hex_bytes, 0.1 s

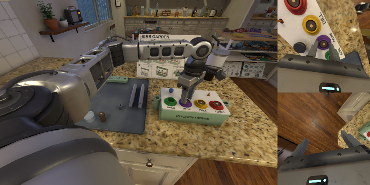R 466 97 -79, 0 100 0, -69 0 72, 110. L 209 324 345, 6 99 -8, -78 0 -62, 36. Base. Head 46 40. Camera 437, 0 64 77, 100 0 0

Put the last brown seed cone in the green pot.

8008008008008008000007ED829780800800800AB5800800800800800
